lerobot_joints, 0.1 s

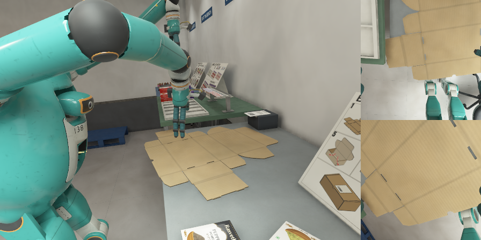R joints 105 50 -90 93 -68 54 -9, 508 -16 976, 6 41 -91, -38 -83 -40, 126, tips 0 -75 146, 12 74 147, -12 74 147. L joints 114 54 -64 64 -79 115 -51, 537 216 1206, 0 -1 -100, 0 -100 1, 126, tips 0 75 145, 12 -74 147, -12 -74 147. Torso joints 472. Base. Camera 402 -735 1197, 12 95 -29, 98 -16 -9
{"right_j1.pos": 105.3, "right_j2.pos": 50.2, "right_j3.pos": -90.2, "right_j4.pos": 92.6, "right_j5.pos": -68.2, "right_j6.pos": 54.3, "right_j7.pos": -8.8, "right_grip.pos": 100, "right_thumb_x.pos": 0.0, "right_thumb_y.pos": -75.0, "right_thumb_z.pos": 145.5, "right_index_x.pos": 11.5, "right_index_y.pos": 73.7, "right_index_z.pos": 146.7, "right_middle_x.pos": -11.5, "right_middle_y.pos": 73.7, "right_middle_z.pos": 146.7, "left_j1.pos": 113.9, "left_j2.pos": 54.4, "left_j3.pos": -64.5, "left_j4.pos": 64.4, "left_j5.pos": -78.9, "left_j6.pos": 114.6, "left_j7.pos": -50.7, "left_grip.pos": 100, "left_thumb_x.pos": 0.0, "left_thumb_y.pos": 75.1, "left_thumb_z.pos": 145.4, "left_index_x.pos": 11.5, "left_index_y.pos": -74.1, "left_index_z.pos": 146.5, "left_middle_x.pos": -11.5, "left_middle_y.pos": -74.1, "left_middle_z.pos": 146.5, "t1.pos": 471.8, "forward.pos": 0.0, "left.pos": 0.0, "turn_left.pos": 0.0}

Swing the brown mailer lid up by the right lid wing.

{"right_j1.pos": 105.1, "right_j2.pos": 46.9, "right_j3.pos": -90.4, "right_j4.pos": 90.0, "right_j5.pos": -76.5, "right_j6.pos": 59.0, "right_j7.pos": -16.9, "right_grip.pos": 100, "right_thumb_x.pos": 0.0, "right_thumb_y.pos": -74.9, "right_thumb_z.pos": 145.6, "right_index_x.pos": 11.5, "right_index_y.pos": 73.6, "right_index_z.pos": 146.8, "right_middle_x.pos": -11.5, "right_middle_y.pos": 73.6, "right_middle_z.pos": 146.8, "left_j1.pos": 114.1, "left_j2.pos": 54.6, "left_j3.pos": -64.4, "left_j4.pos": 64.6, "left_j5.pos": -78.8, "left_j6.pos": 114.7, "left_j7.pos": -50.6, "left_grip.pos": 100, "left_thumb_x.pos": 0.0, "left_thumb_y.pos": 75.1, "left_thumb_z.pos": 145.4, "left_index_x.pos": 11.5, "left_index_y.pos": -74.1, "left_index_z.pos": 146.5, "left_middle_x.pos": -11.5, "left_middle_y.pos": -74.1, "left_middle_z.pos": 146.5, "t1.pos": 471.1, "forward.pos": 0.0, "left.pos": 0.2, "turn_left.pos": 0.0}
